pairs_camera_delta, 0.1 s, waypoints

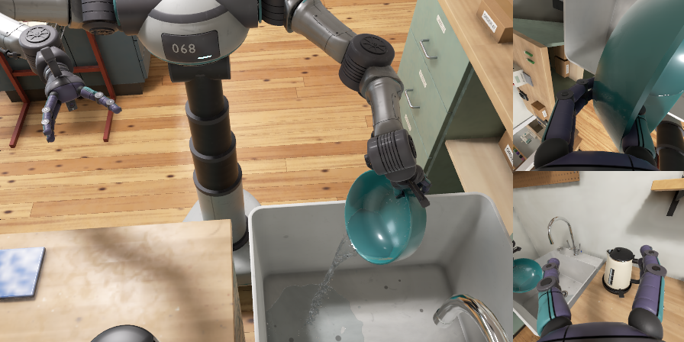R -250 -73 664, 53 70 -47, -84 40 -36, 83, tips 0 -50 96, 8 49 97, -8 49 97. L 294 38 852, 49 39 78, -84 47 28, 0, tips 0 4 92, 8 -5 97, -8 -5 98. Camera 868, -3 -61 -79

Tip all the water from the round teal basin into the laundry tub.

R: position x=+0 y=+0 z=+0 | L: position x=-22 y=+5 z=-16 rotation rx=+2.4 ry=+9.7 rz=-1.6 thumb thumb_x=+0 thumb_y=-18 thumb_z=-13 index index_x=+0 index_y=+24 index_z=-16 middle middle_x=+0 middle_y=+22 middle_z=-16
